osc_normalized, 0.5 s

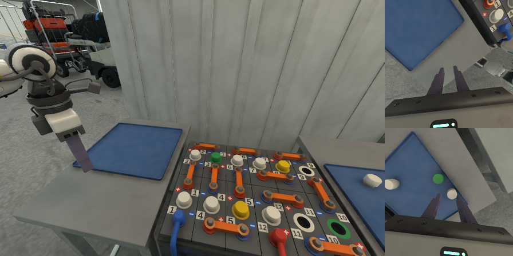R 224 -753 79, 1 0 -100, -89 -45 -1, 50. L 500 241 151, 0 0 -100, -77 -64 0, 30. Base. Camera 158 -12 464, 83 -11 -54, -13 -99 0

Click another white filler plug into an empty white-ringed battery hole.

[-0.044, -0.047, -0.042, 0.000, 0.000, 0.000, 0.21, 0.000, 0.000, 0.000, 0.000, 0.000, 0.000, 0.54, 0.000, 0.000, 0.000]
